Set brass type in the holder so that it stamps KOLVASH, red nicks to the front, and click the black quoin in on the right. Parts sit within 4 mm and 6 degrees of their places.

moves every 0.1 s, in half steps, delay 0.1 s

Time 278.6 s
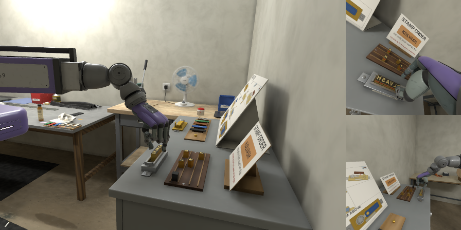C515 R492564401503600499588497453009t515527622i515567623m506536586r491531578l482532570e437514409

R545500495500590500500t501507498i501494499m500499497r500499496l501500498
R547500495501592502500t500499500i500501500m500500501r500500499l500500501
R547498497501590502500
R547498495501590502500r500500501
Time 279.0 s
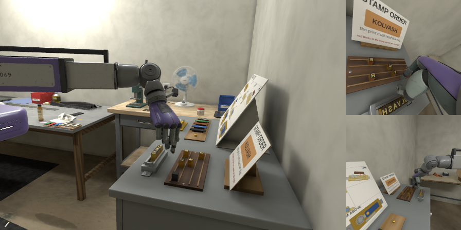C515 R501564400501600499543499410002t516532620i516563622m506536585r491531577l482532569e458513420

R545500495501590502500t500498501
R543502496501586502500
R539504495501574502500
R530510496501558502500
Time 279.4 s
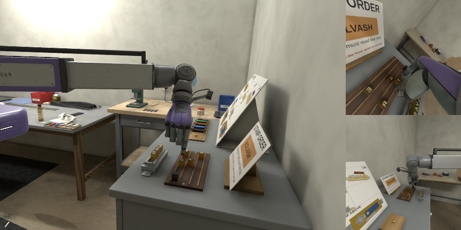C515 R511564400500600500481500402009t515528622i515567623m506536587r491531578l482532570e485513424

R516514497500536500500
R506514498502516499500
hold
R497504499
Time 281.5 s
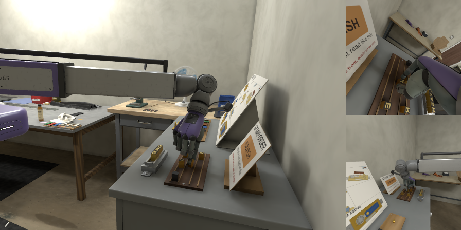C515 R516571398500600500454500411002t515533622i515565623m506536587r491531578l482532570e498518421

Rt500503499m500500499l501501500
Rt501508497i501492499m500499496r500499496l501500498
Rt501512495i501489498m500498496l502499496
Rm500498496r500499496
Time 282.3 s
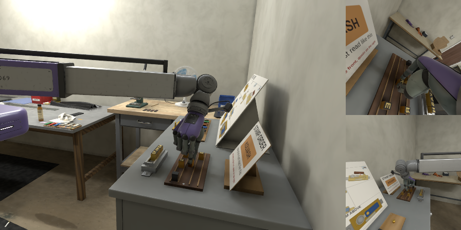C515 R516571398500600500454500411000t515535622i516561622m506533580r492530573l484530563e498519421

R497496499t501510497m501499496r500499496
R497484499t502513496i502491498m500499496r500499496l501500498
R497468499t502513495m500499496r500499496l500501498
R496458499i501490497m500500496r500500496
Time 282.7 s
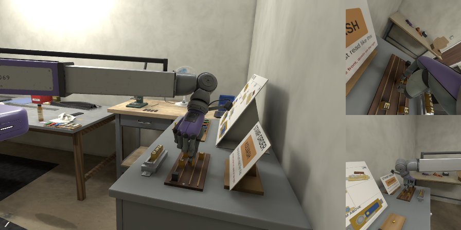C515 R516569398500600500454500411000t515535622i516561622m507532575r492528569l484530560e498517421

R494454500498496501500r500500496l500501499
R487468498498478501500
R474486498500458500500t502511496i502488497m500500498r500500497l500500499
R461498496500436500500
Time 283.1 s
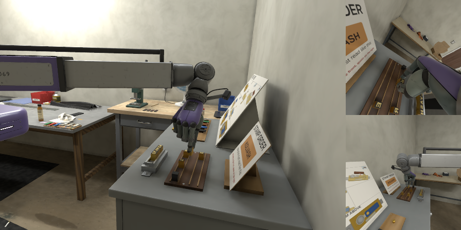C515 R515561398500600500463500407000t515536621i516562622m507532572r492528566l483531557e496511422

R451500498500418500500
R446500497499410498500
R446500497499408498500
R446500497500406500500
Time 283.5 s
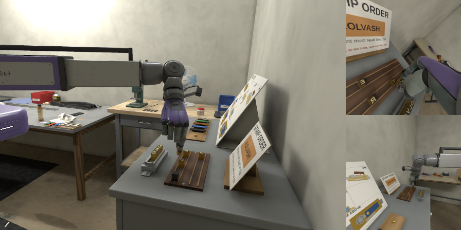C515 R505561398500600500520500402000t516536621i516562622m507532570r492528564l483531556e473511421

R446500497502408499500
R446500495502406499500
R446498495501406497500
R451498498501416497500
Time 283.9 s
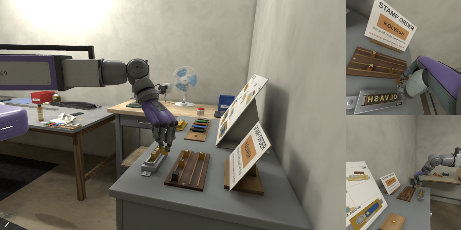C515 R495562397499600499577501436000t516536621i516562622m507532570r492528564l483531556e447511412

R457500498501430497500
R472506497502452499500
R484512497502474499500
R493516498502490499500
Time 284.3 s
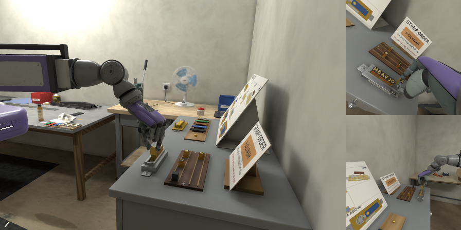C515 R488562397500600499597500475000t516536621i516562622m507532570r492528564l483531556e432512401

R496516499
R497512499
hold
hold
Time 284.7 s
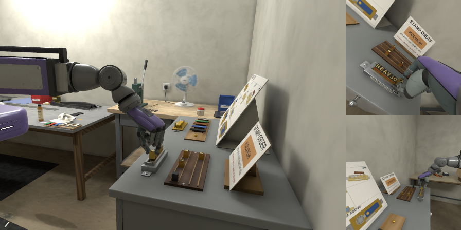C515 R487565397500600500598500478000t516536621i516562622m507532570r492528564l483531556e432514400

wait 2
R497500499500502500500
R497502499500504500500
R498504501500504500500
R497506503
R498508505
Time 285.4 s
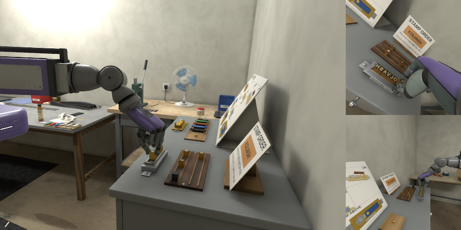C515 R487566397500600500597500476000t516536621i516562622m507532570r492528564l483531556e432515400

R498510505
R499510504
R499508503
hold
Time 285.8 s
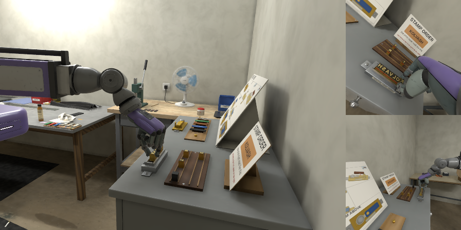C515 R487568398500600500597500476000t515536621i516562622m507532570r492528564l483531556e432516401

hold
hold
R497500499t501506498i501493498
R497502499t500501500i500499500r500500499
Rt500499500i500501500r500500501
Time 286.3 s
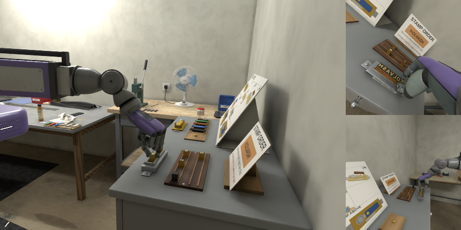C515 R487568398500600500597500476000t515535622i516562622m507532570r492528564l483531556e432517401

Ri500501500r499500500
Rt500499500i500501500r500500499
Ri500501500r500500499
Rt500496500i500504500
R497496499t500490500i499509501m500502505r500500503l500499504
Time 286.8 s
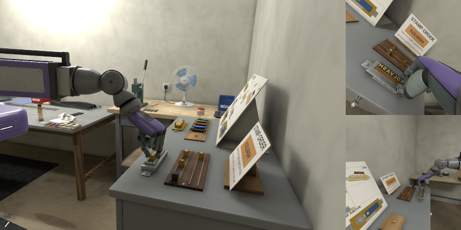C515 R487568398500600500597500476000t515533622i516564623m507532570r492528565l483531556e432517401

R497486499t500490500m500501507r499502507l500500508
R497476499m499502512r499502507l500500506
R501476496500494500500i500501500m499502507r500501505l500502509
R505482490500482500500t500504500i500495500m499503509r500502507l500502508
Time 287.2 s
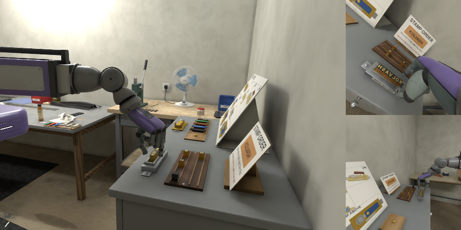C515 R487566398500600500597500476014t515524622i515573623m507533578r492530571l482530562e432515401

R514490478500460500500t500507499i500490499m500502505r500501504l500502506
R523496467502438499500t500502500i500496500m500501504r499501503l500501504
R530500458502424499500t501500500i500498500
R533500453502416499500t500500501i500502500
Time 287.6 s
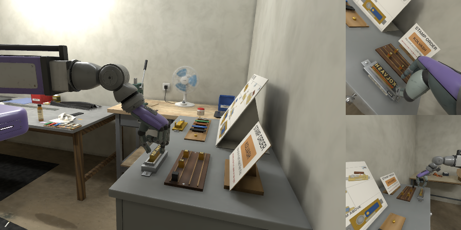C515 R490563395499600499600501502008t515528622i515565623m506536586r491531578l482532570e435513393

R533500453502412499500t500501500
R533500453502412499500
R534500452502412499500
R534502452502414499500
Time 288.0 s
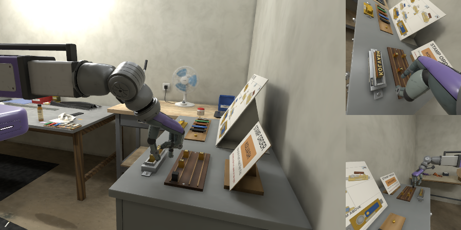C515 R498563385500600499581501559009t515528622i515567623m506536587r491531579l482532570e451512372

R529506461502428499500
R521512470500442500500
R511516482501464502500
R503516490501484502500
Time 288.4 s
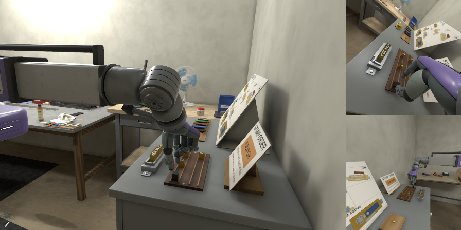C515 R504565377501600500540500592009t515528622i515567623m506536587r491531579l482532571e469513358

R499510496
R497504499
hold
hold
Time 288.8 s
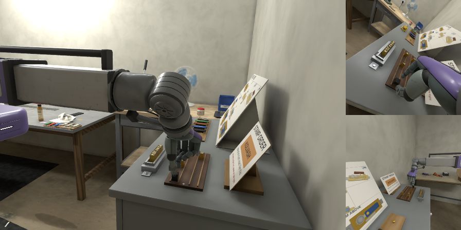C515 R505567376500600500533500594009t515528622i515567623m506536587r491531579l482532571e472515356

hold
R496502501
R495504504
R494506506500502500500
R495508504
R496510501
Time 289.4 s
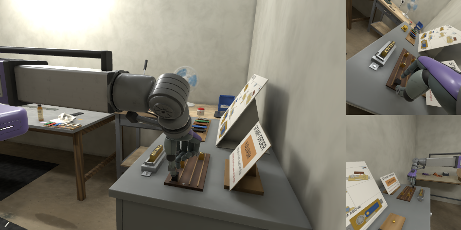C515 R504568377500600500534500594009t515528622i515567623m506536587r491531579l482532571e472516357

R497512499
R497512499
R497510499
hold
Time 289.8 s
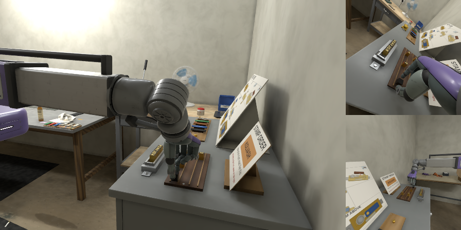C515 R504570377500600500534500594009t515528622i515567623m506536587r491531579l482532571e472518358

R497502499t500503500i501496499
R497502499t500504500i501494499
Rt500504500i500497499
Rt499504500i499501500
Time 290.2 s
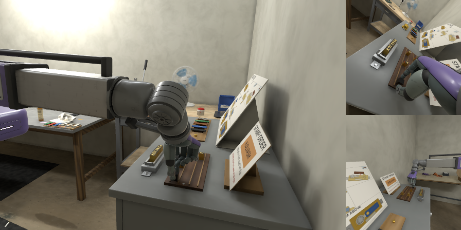C515 R504571377500600500534500594005t515530622i516564622m506536587r491531579l482532571e472519357

Rt500504500i500501500
Ri501497500
Rt500502499i500503500r500500499l501500500
Rt499500500i499506501l500501500
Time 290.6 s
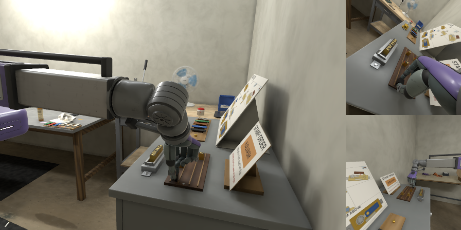C515 R504571377500600500534500594000t515535622i516563622m506536587r491531579l482532571e472519357

Rt500502499i499503500
Rt501506498i501495499m500499498r500499497l501500498
Rt501511496i501489498m500498496r501499496l502499496
Rt500498501i500501500m500500501r501500500l501500501
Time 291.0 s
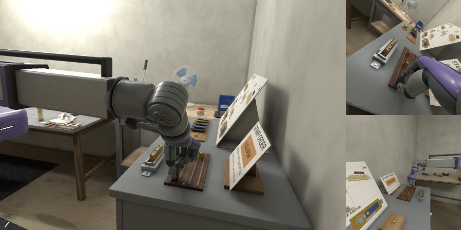C515 R504571377500600500534500594000t515537621i516565622m506536586r491531578l482532570e472519357

Rt500499500i500503500m500501501r500500501
R497498499499500498500t501504499i501498500m500500499r500500499l500500501
R497484499499500496500t501510497i501492499m500498496r500499496l501499496
R498468501498500494500m500498496l502499496
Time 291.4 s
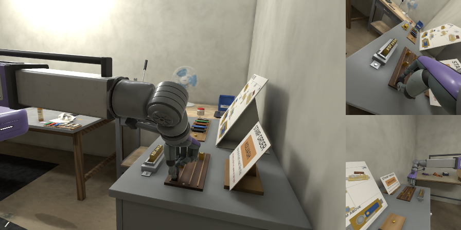C515 R504571377500600500534500594000t515538621i516565622m506536585r492531577l482532569e471519358

R496456501499502496500i501491498m500498496r500499496l502500496
R494456502499506496500t501509497i501491498m500498496r500499496l502500496
R487470506499522498500m500499496r500499496l501499496
R478488516501542502500m501499496r500499496l500499496
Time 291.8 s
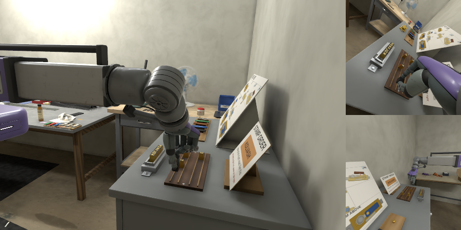C515 R504563377503600499536500593000t516539621i516564622m506533581r492530573l484531564e469512359

R469498526503566503500m501499496r500499496l500500497
R462500532503582501500m500499496r500499496
R459500535503590501500m500499496r500499496l500501498
R458500538502592499500m500499496r500500496
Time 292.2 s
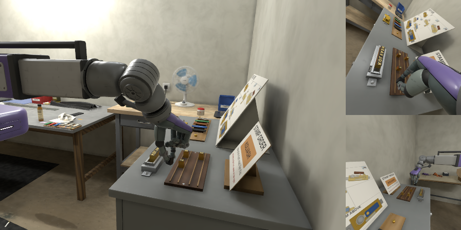C515 R499562382501600499571500570000t516539621i516564622m507533577r492528568l483530559e454511368

R457500536502590499500
R457500536500590500500t500509497m500500497r500500497l500500499
R462500532499582498500
R469500527499568498500
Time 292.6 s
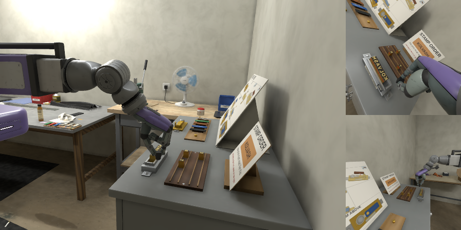C515 R490562390499600501599501512000t516539621i516564622m507532573r492528565l483531557e436512386

R479506518497546499500m500500498r499501498l501500500
R490512508498524501500
R494518502
R496518499
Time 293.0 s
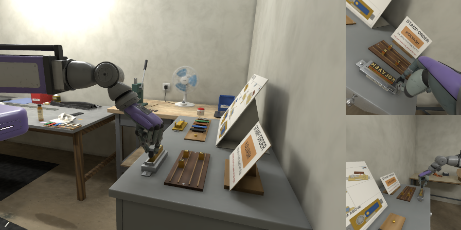C515 R486563394500600500597500476000t515539621i516564622m507532571r492529564l483531556e430513398

R497510499
hold
hold
hold
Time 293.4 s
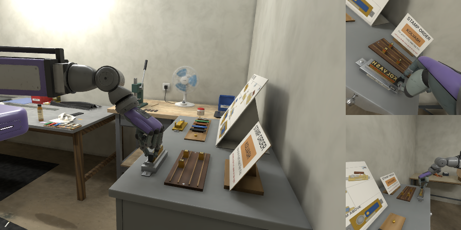C515 R486566394500600500597500476000t515539621i516564622m507532570r492529564l483531556e430515398

hold
R496502501500504500500
R498504505499510498500
R498506507499512498500
R497510503
R496512499
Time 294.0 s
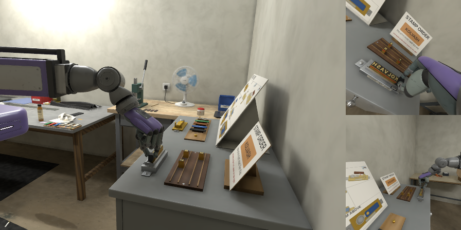C515 R486566395501600500596499470000t515539621i516564622m507532570r492529564l483531556e430515400

R497510499
R497500499
hold
hold
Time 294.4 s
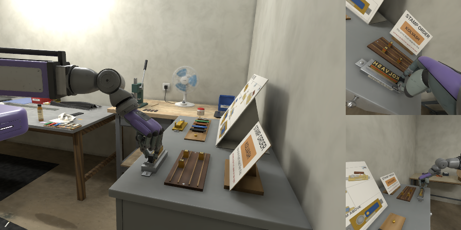C515 R486568395501600499595499470000t515539621i516564622m507532570r492529564l483531556e430516400

hold
hold
hold
R497490499
R497482499
